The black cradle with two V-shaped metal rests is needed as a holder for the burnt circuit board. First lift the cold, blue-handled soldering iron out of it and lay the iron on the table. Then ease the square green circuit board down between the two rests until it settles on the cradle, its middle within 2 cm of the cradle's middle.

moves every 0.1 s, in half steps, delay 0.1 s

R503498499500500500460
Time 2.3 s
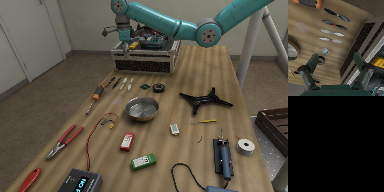C535 R468588466500600500490500600096

R506498492501498503460
R515498481501496507460
R529500457500492513500
R542502432502488519460
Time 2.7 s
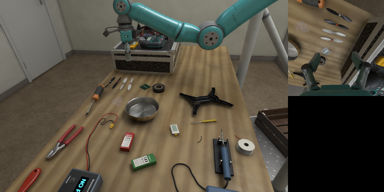C535 R470588463496600500488499599080

R553504415503482520475
R558506411502478517500
R559506409500478513500
R560506407501476512500
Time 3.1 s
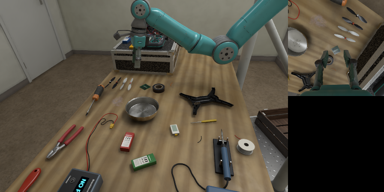C535 R481590444482598501474495596046

R560504407500474509500
R560504407501472507500
R560506407500472504500
R560506407500472504500
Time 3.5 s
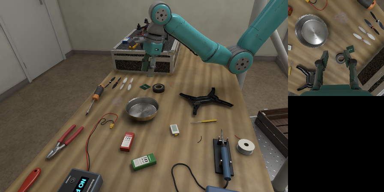C535 R494591423475597497456491589046

R560504407500470504500
R560504407499470502500
R560506407499470502500
R560506407499470502500
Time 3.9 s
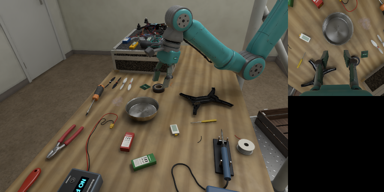C535 R507593402473596492437489577046

R560504407500470500500
R560504407498470499500
R561504408498470499500
R561504408498472499500
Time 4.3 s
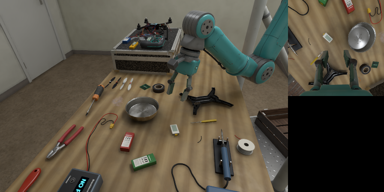C535 R520594381475596486421488561046

R560506407499472497500
R559506409499474497500
R560508410500476496500
R561510408502476496500
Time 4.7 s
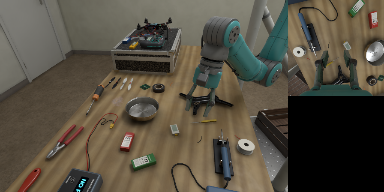C535 R533596360480596482410489543046

R560514411503478495500
R556522419505480491500
R541524438505486491500
R525524465504492493500
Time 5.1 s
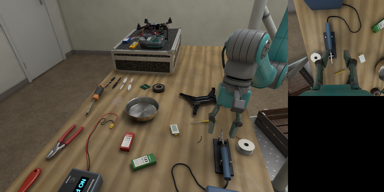C535 R546601341487598483404492528046

R512516486503496495500
hold
R502498501
hold
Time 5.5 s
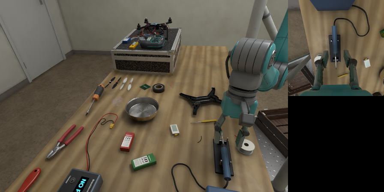C535 R548604338491598484403495525046

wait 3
R501496503
R501494503
hold
hold
R502500501
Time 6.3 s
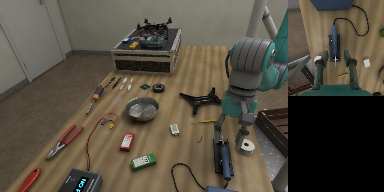C535 R548603338491598484403495525046

R501508498503500499500
R502518496506500497500
R501530494508500493500
R501540494512500490500
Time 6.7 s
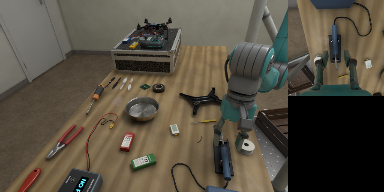C535 R548607337493599487403496525046

R500536496511500492500
R500526500505500496500
R501518503501500498500
R502512501
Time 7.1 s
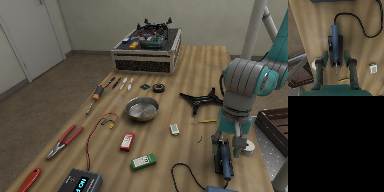C535 R548615336498600493403500525046

R502506501
hold
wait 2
R502498501500500500460
R502498501500500500460
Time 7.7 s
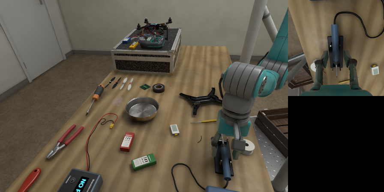C535 R548616336498600493403500525046

R502496501500500500460
hold
R502498501500500500461
hold
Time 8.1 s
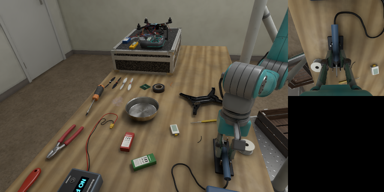C535 R548616336498600493403500525016

hold
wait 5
R502486501
R499470502499500502500
R494452503492500507500
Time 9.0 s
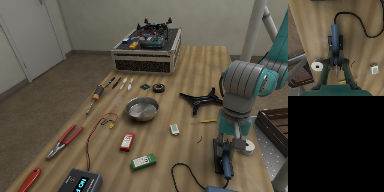C535 R548614336498600493403500525016

R484444510488502510500
R461458523494502508500
R440482532
R434506536504498497500
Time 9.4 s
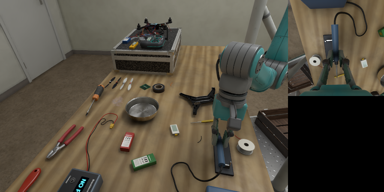C535 R541605340493599488403496526016

R441522535508498493500
R460544524508500493500
R480556512505500496500
R495550506503500499500
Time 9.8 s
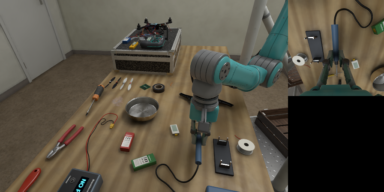C535 R530613346498600493403500525016

R501534503
R502524501
R503516499
R502506501
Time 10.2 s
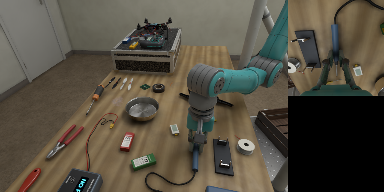C535 R529621346498600494403500525016

R502500501
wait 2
R502498501500500500540
R502498501500500500540
R502498501500500500540
R502498501500500500540
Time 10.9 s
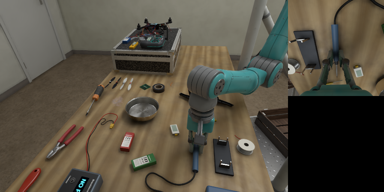C535 R529622346498600494403500525016

R502498501500500500540
R502498501500500500529
hold
hold
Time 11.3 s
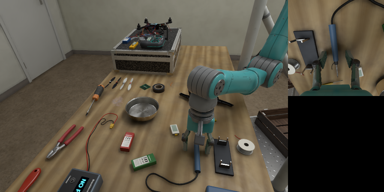C535 R530622346498600494403500525056

hold
hold
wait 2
R500482500
R499462502
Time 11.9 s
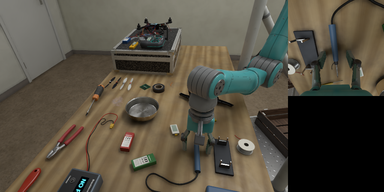C535 R530622346498600494403500525061

R495438513496496503500
R489424530494490508500
R479434559494484512500
R467456584495480513500
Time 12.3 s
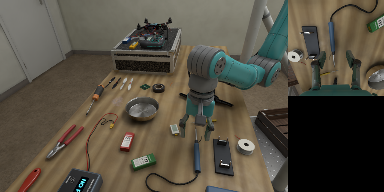C535 R527608351494599490402496520061

R461476597498478512500
R461490601502476510500
R461496601505474507500
R461496601507474508500
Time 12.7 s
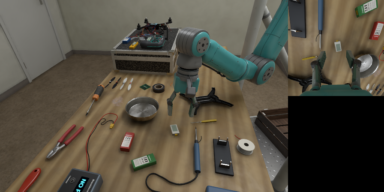C535 R519604372488598487401488502061

R460498603510474507500
R460500603510472507500
R461498601511472506500
R461498601512472504500
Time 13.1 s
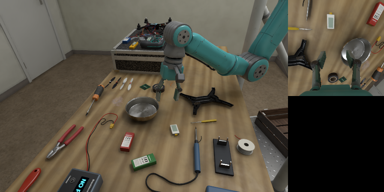C535 R510604395485598490403484480061

R461498601512472504500
R461498601511472501500
R461496601512472499500
R461498601512474499500
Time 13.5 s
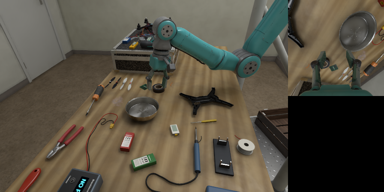C535 R501604418486599495410485458061

R462502600509476496500
R463504598508478493500
R465514593506480489500
R468524583505482487500
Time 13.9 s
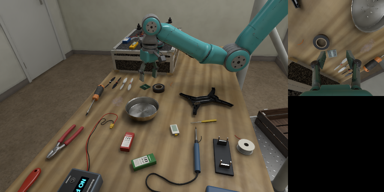C535 R492605440491600499419492442061

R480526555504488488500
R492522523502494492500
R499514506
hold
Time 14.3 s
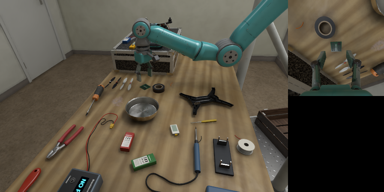C535 R488611450500600500424500435061

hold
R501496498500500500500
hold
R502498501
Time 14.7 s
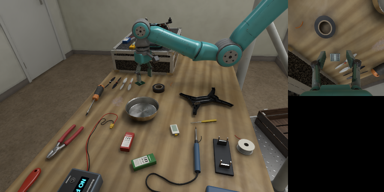C535 R488611450500600500424500435061

R496498507
R488498519500502500500
R476502537
R470510550500502500500
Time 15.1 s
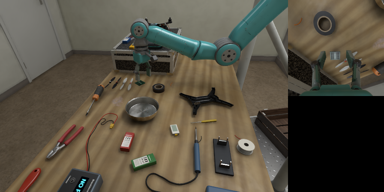C535 R486611453500600500423500436061

R475528539500504500500
R488542519
R496538507
R501528503
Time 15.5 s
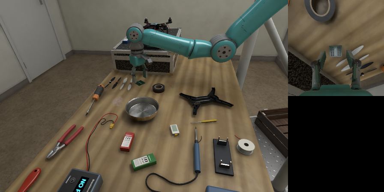C535 R481619460501600500422500437061

R502520501
R503514499
R503506499
hold
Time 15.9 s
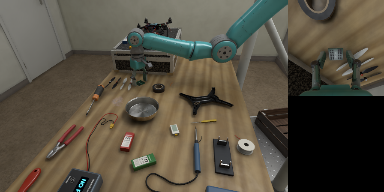C535 R481623460500600500422500437061

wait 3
R501498498
R502498496
hold
hold
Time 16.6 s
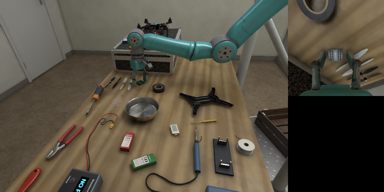C535 R481624460500600500422500437061

hold
R502496501500500500476
hold
hold
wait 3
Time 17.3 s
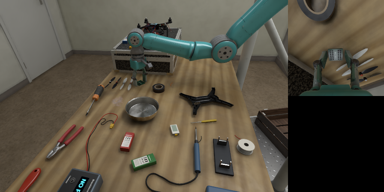C535 R481623460500600500422500437045

hold
R503502499
R503502499500500500493
R503502499500500500504
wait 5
R503488499
R504470497
R505442494500504500500
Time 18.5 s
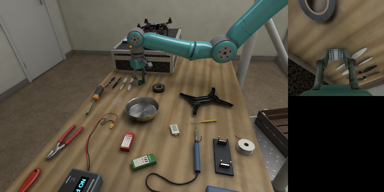C535 R482621460500600500422500437042

R511424483499508502500
R523426460499510506500
R535440437498514512500
R546462420495516513500
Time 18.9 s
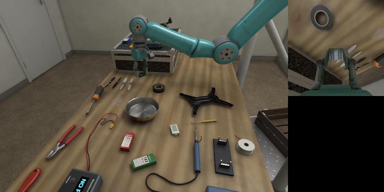C535 R485607453496600500418496442042

R550480413494516512500
R551492410493518510500
R554498409492520507500
R553500410490520506500
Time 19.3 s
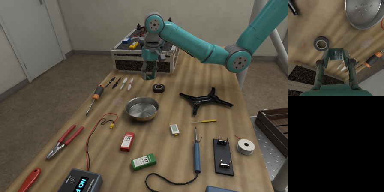C535 R496603434486599497412486455042

R551500410489520503500
R551498410488520501500
R553498410488520501500
R553498410489520499500
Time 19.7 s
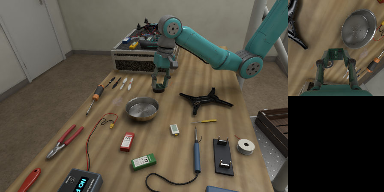C535 R507603414482598492407481470042

R551498410490522497500
R551498410488522496500
R553500410488520496500
R552500412491520495500
